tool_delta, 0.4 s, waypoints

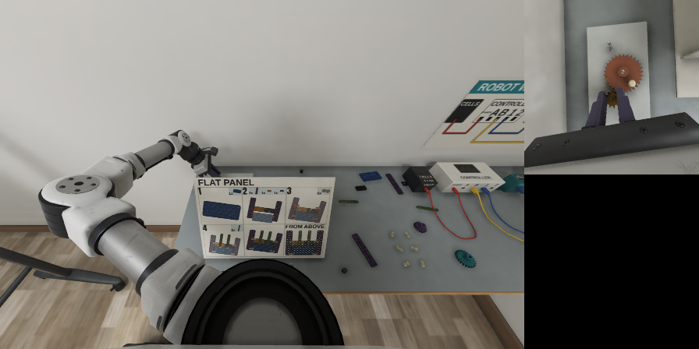R -195 615 524, 43 90 8, 17 0 -98, 18. Base. Camera 685, 0 76 65, 100 0 0

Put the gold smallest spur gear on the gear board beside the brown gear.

R498499504500500500482 B500500500
